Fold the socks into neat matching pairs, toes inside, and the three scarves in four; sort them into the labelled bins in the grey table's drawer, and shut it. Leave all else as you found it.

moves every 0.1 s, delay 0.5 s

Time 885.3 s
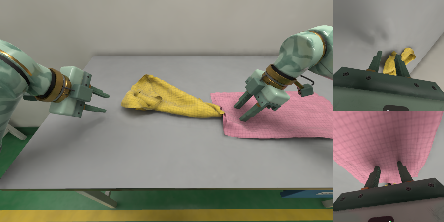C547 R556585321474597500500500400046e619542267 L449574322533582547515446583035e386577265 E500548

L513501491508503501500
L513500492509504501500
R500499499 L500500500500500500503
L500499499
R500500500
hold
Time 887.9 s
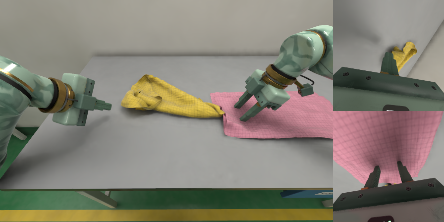C547 R557585321474597500500500400046e619542267 L453574319534577554520438576000e387580263 E500548

Le484466496
L500499500e487467497
Le490469497
L500499499e492471497
L500499499500501500500e493472497
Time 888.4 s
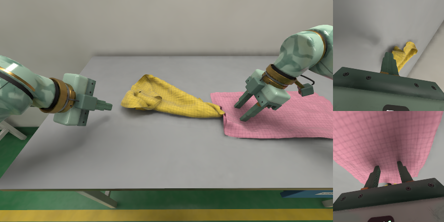C547 R557585321474597500500500400046e619542267 L453574319533577554520438576000e375562262 E500548

Le496480498
hold
L500500499
hold
hold
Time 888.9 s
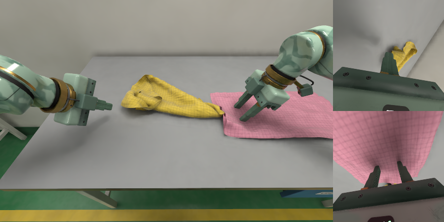C547 R557585321474597500500500400046e619542267 L453574319533577554520438576000e370546261 E500548

L504500499501502500510
L508501499503504501516
L510501499505505502500
L511502499506506502510
L513502499506507501500
L513502499506507502510
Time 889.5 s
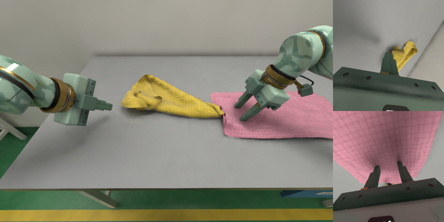C547 R557585321474597500500500400046e619542267 L453574319534577554520438576000e369544260 E500548

L513502499506507502500
L512502499506506501506
L510502499505505501500
L509501499504505501500
L505500499503503501500
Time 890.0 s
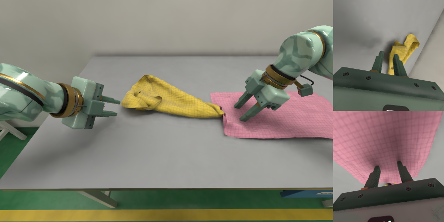C547 R557585321474597500500500400046e619542267 L459576319538573557530432567035e372547263 E500548

hold
hold
hold
L502500502
L504501504
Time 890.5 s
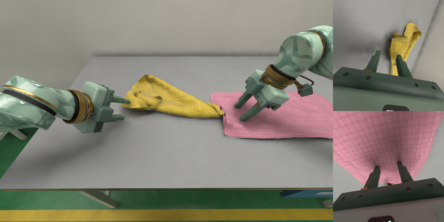C547 R557585321474597500500500400046e619542267 L465577319542569559539427557042e373549265 E500548

L505501506
L505501508
L505501508
L505501507
L505501506
L504501505
